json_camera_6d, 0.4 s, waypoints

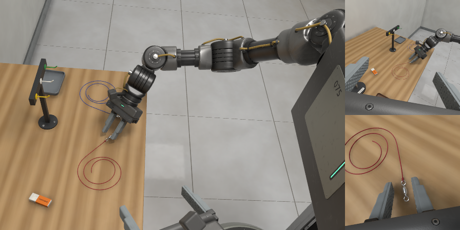R -208 58 1184, -52 83 19, -76 -55 34, 31. L -26 154 616, -49 -43 76, 87 -19 46, 110. Camera 1800, 12 -63 -77
{"right": {"position": [-0.208, 0.058, 1.184], "rotation": [-0.387, -0.028, -0.922, -0.761, -0.555, 0.336], "gripper": 0.031}, "left": {"position": [-0.026, 0.154, 0.616], "rotation": [0.055, -0.881, -0.470, 0.870, -0.188, 0.455], "gripper": 0.110}}

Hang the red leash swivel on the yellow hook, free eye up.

{"right": {"position": [-0.210, 0.068, 1.196], "rotation": [-0.384, -0.026, -0.923, -0.764, -0.552, 0.334], "gripper": 0.031}, "left": {"position": [-0.026, 0.153, 0.616], "rotation": [0.055, -0.881, -0.470, 0.870, -0.188, 0.455], "gripper": 0.110}}
